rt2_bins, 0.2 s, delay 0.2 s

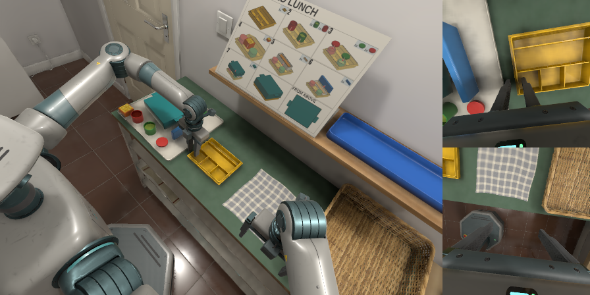R 392 -426 189, 0 0 -100, 0 -100 0, 128. L 558 35 26, 0 0 -100, 0 -100 0, 30. Base. Camera 171 -380 825, 49 34 -80, 68 -72 11

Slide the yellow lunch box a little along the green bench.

0 128 128 128 128 128 128 0 128 128 128 128 128 128 195 128 128 128
